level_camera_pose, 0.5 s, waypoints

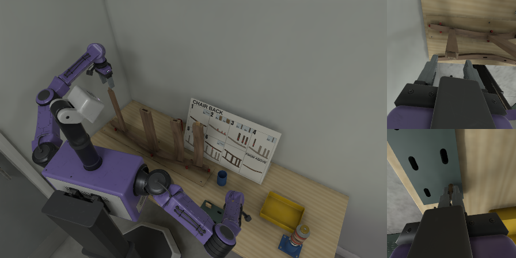R 161 1332 532, 0 100 0, 54 0 84, 9. L -516 923 1156, 0 100 0, 77 0 -64, 58. Base. Camera 1381, -2 76 65, 100 3 0
R540833383500600500554500584009 L371731539500600500577500436058 B500500500

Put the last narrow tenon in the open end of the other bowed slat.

R534802391500600500554500584000
